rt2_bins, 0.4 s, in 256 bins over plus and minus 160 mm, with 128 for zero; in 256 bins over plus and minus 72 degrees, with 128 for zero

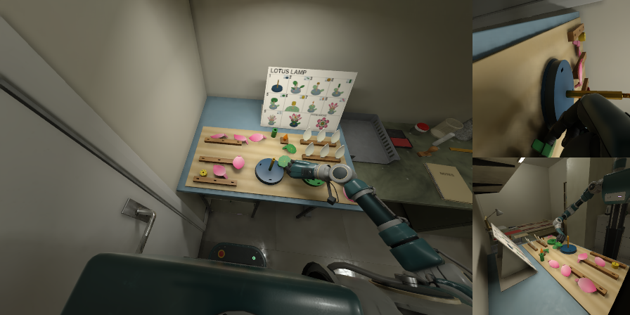R 494 -214 31, 64 9 -77, -15 99 -1, 6, tips 15 30 124, 16 58 125, 7 44 74, -10 40 66, -21 39 59. Base. Head 7 58. Camera 121 3 684, 53 6 -85, 11 -99 0

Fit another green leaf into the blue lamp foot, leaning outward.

0 133 98 163 128 128 128 255 129 133 126 129 124 126 128 128 125 128 127 125 129 128 125 128 128 128 128 128
